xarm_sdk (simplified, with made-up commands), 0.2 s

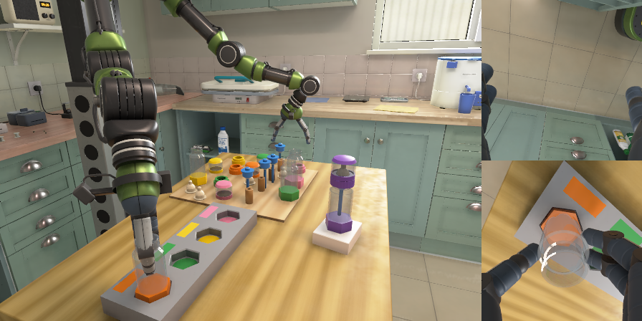R 491 -723 964, -2 2 -100, -54 84 3, 39, tips 0 -28 145, 12 28 146, -12 28 146. L 601 220 895, 0 0 -100, -100 0 0, 126, tips 0 75 145, 12 -74 147, -12 -74 147. Base. Camera 748 -1087 1262, -26 91 -33, 96 26 -2
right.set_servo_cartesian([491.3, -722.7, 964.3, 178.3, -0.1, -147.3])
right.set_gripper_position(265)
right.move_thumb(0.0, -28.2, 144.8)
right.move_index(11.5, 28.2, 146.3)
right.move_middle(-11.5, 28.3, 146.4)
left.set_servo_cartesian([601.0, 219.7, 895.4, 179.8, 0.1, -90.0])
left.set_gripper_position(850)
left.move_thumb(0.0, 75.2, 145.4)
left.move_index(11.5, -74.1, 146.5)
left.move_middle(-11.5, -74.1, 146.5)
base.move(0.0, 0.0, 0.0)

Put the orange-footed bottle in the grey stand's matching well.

right.set_servo_cartesian([491.6, -722.7, 958.4, 178.4, 0.0, -147.3])
right.set_gripper_position(167)
right.move_thumb(0.0, -16.4, 141.4)
right.move_index(11.5, 17.5, 143.8)
right.move_middle(-11.5, 17.4, 143.8)
left.set_servo_cartesian([601.0, 219.9, 895.4, 179.8, 0.0, -90.0])
base.move(0.1, 0.0, 0.0)
